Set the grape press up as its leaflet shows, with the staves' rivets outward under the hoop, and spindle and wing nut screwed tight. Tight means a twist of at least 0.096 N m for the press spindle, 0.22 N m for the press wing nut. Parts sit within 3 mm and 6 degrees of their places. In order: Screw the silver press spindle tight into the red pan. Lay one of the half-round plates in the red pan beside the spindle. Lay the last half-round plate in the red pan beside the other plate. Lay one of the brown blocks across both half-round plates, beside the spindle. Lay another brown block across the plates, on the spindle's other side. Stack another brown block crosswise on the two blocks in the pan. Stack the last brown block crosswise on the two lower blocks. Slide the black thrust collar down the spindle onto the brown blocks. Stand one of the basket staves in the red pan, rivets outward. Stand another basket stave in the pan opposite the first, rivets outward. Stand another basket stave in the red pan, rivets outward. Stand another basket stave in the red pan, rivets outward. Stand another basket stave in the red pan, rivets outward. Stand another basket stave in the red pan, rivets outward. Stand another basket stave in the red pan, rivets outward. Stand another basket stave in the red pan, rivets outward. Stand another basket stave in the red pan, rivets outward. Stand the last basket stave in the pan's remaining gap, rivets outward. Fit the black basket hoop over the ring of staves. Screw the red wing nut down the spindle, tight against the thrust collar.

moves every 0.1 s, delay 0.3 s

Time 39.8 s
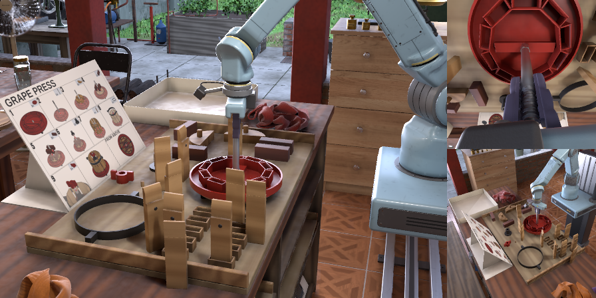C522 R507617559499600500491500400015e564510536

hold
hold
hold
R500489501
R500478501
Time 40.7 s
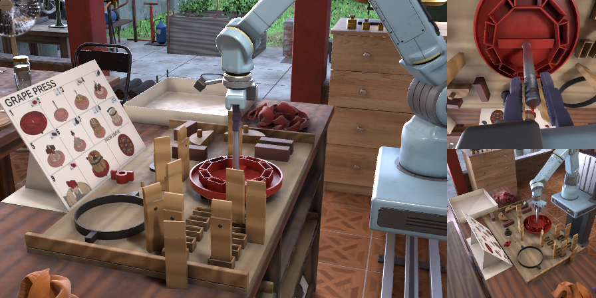C522 R507610559499600500491500400023e566509537

R500484512500494501500
R501491520500491502500
R502500530500488504500
R501508537500484505500
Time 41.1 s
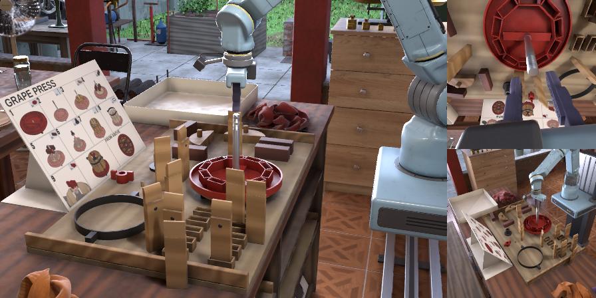C522 R507600561498600500493500400030e573504538

R501513541500482505500
R502515542499482505500
R502516542498482505500
R502516543498482505500
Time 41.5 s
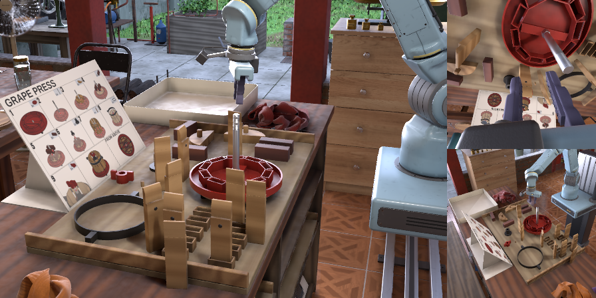C522 R508599573493600499512500401030e573503546

R502516542498482505500
R502516542498481505500
R502516542498481505500
R502517542497482504500
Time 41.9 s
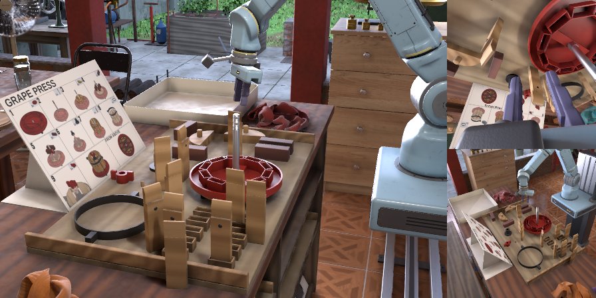C522 R509607594486599493542500409030e570506560

R503518542497482504500
R503519542497481504500
R503521541496481504500e498525547
R503525541496482503500e498530548
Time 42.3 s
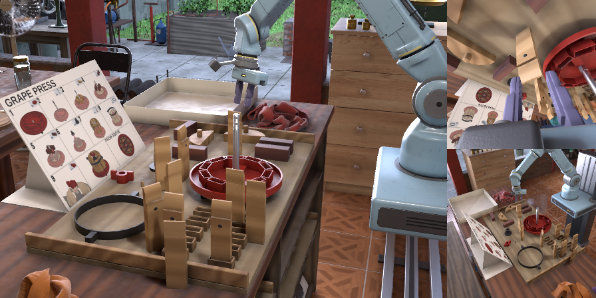C522 R510614613483597484566500425030e566511578

R503530539497483503500
R503533534497485503500
R502531523497490502500
R500524511499495501500
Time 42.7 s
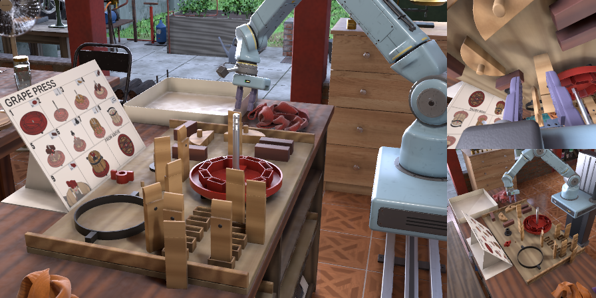C522 R511625631484595474584500446030e565523598

R500513503
hold
hold
R500500500
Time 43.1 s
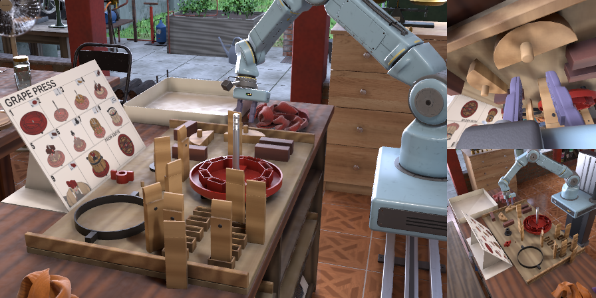C522 R512637639485594469591501458030e563535611

R500501501
R504507506500501499500
R507514510
R506517508500501500500
R503515504500501500500
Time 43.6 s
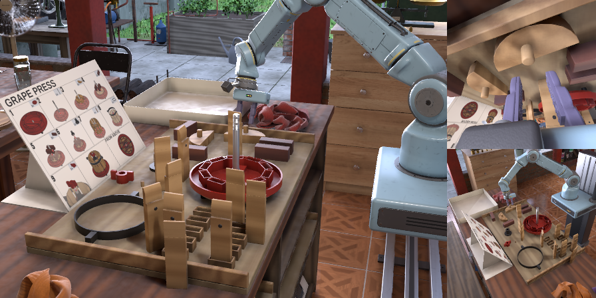C522 R512637640485594469591501458030e563536612

R502509501
R502503500
hold
hold
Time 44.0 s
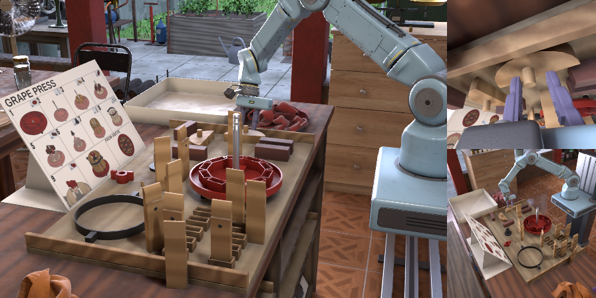C522 R514644643485594469590500456030e562540615

R499500500500500500470
hold
hold
hold
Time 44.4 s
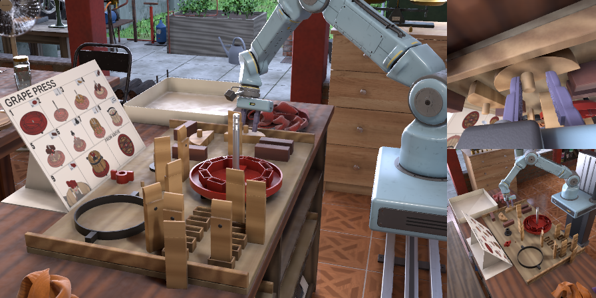C522 R514644643485594469590500456030e562541615

hold
hold
hold
hold
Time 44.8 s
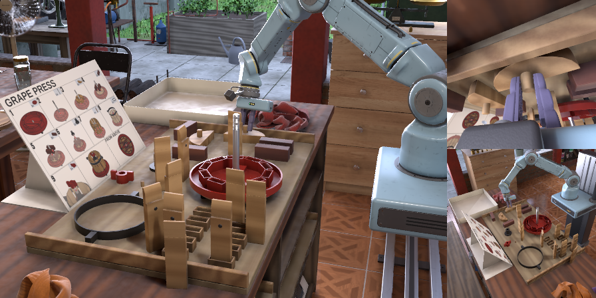C522 R514644643485594469590500456015e562541615

R500488499
R500474499
R500460497500499500500
R499453494500497500500
R498450487500493500500
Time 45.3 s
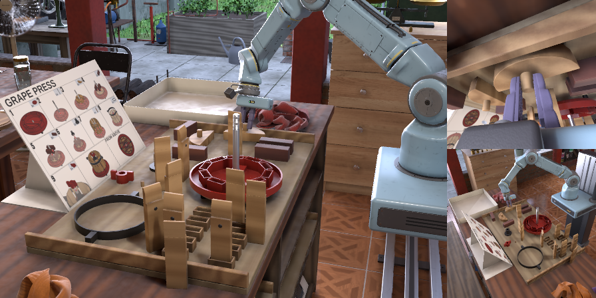C522 R514641643485594469590500456015e563539614

R496450479500490500500
R494455471500486500500
R494461465499483499500
R493466462499482499500
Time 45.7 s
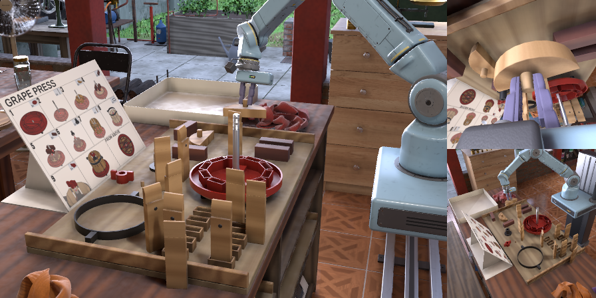C522 R514620638487594469593500463015e567528607

R492472460500481500500
R492478461500481500500
R492480460499480500500
R492483460499481500500
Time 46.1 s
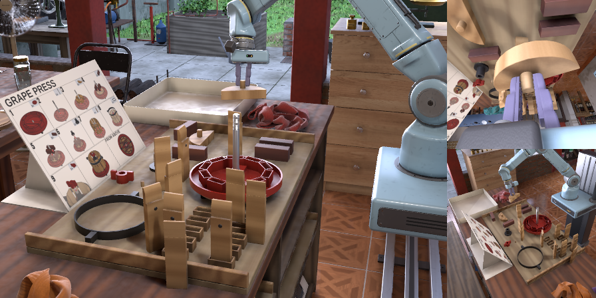C522 R511605625495594466599500484015e569518597

R492485461500481500500
R492486461500481500500
R493487461500481500500
R493488462500481500500
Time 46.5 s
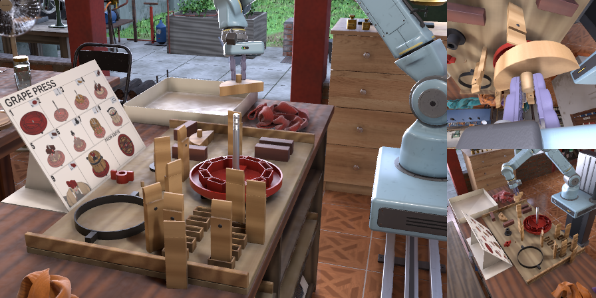C522 R508595605506594466599500517015e570514589

R492487461500481500500e496498488
R492487461500481500500
R493489463499481500500
R492492461499481500500
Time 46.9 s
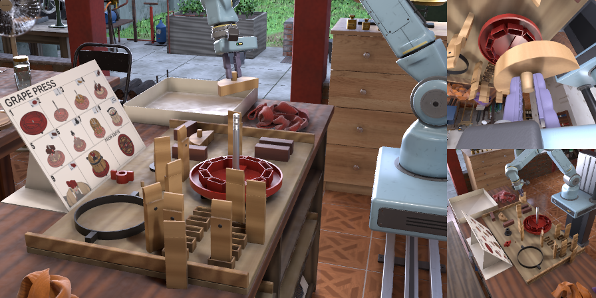C522 R504590588515594470589500545015e568511581

R492497462500482500500
R493505464500482500500
R493514466500483500500
R494530475500488500500
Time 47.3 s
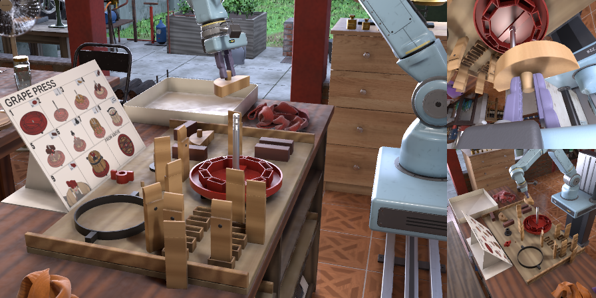C522 R501585571524594475573500569015e566511575

R496543485500493500500
R499552494
R500553499
R500553500
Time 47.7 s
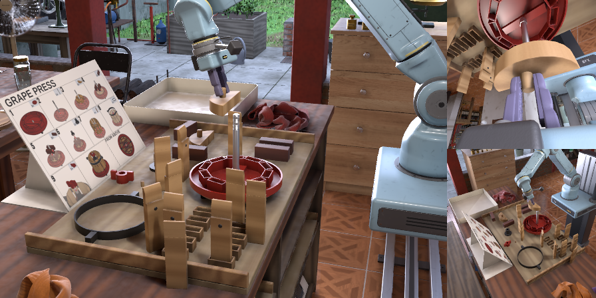C522 R498595558529594481556500583015e559515570

R500549500
R500539500
R500527501
R500513501
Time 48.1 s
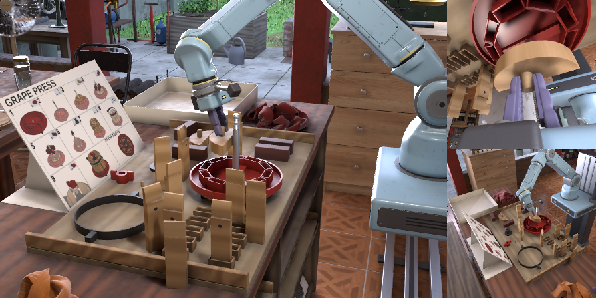C522 R498616557529594481555500584015e551523571

hold
hold
R500500500500499500500
hold
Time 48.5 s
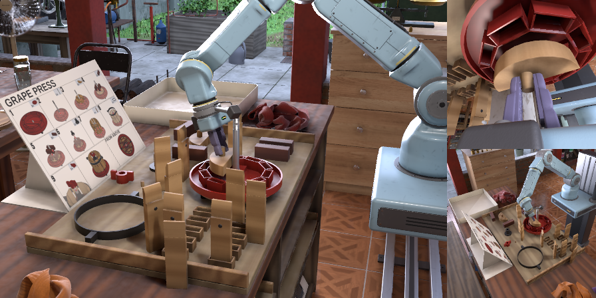C522 R498629558529594481555500584015e546529572

hold
R500505500e499503504
R500510501
R500513501
